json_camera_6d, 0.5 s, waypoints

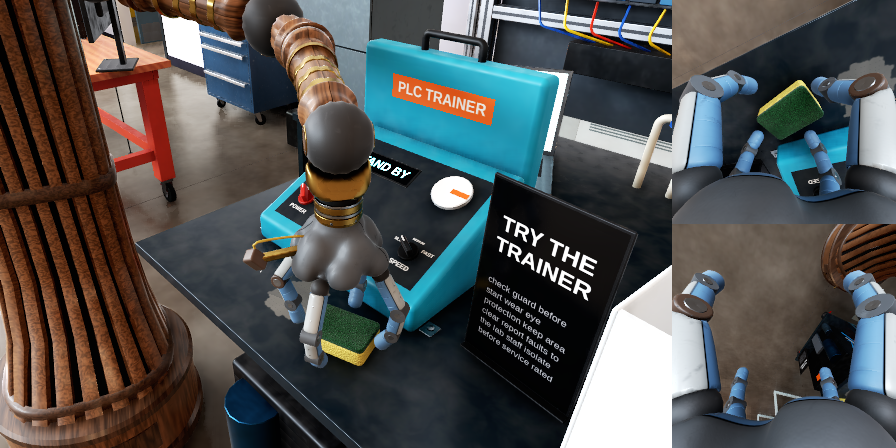R -875 -38 523, 0 85 53, 92 -20 33, 195, tips 0 -110 179, 109 0 179, 0 109 179, -109 0 179. L 4 143 722, 0 85 53, -92 -20 34, 107, tips 0 63 179, 62 0 179, 0 -64 179, -63 0 179. Camera 546, 0 -85 -53
{"right": {"position": [-0.875, -0.038, 0.523], "rotation": [-0.382, -0.488, 0.784, 0.924, -0.198, 0.327], "gripper": 0.195, "thumb": [0.000, -0.110, 0.179], "index": [0.109, 0.000, 0.179], "middle": [0.000, 0.109, 0.179], "ring": [-0.109, 0.000, 0.179]}, "left": {"position": [0.004, 0.143, 0.722], "rotation": [-0.396, 0.484, -0.780, -0.918, -0.204, 0.339], "gripper": 0.107, "thumb": [0.000, 0.063, 0.179], "index": [0.062, 0.000, 0.179], "middle": [0.000, -0.064, 0.179], "ring": [-0.063, 0.000, 0.179]}}

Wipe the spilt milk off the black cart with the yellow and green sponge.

{"right": {"position": [-0.876, -0.039, 0.524], "rotation": [-0.382, -0.487, 0.785, 0.924, -0.199, 0.327], "gripper": 0.195, "thumb": [0.000, -0.110, 0.179], "index": [0.109, 0.000, 0.179], "middle": [0.000, 0.109, 0.179], "ring": [-0.109, 0.000, 0.179]}, "left": {"position": [-0.041, 0.087, 0.656], "rotation": [-0.395, 0.484, -0.781, -0.919, -0.211, 0.334], "gripper": 0.106, "thumb": [0.000, 0.063, 0.179], "index": [0.063, 0.000, 0.179], "middle": [0.000, -0.063, 0.179], "ring": [-0.063, 0.000, 0.179]}}
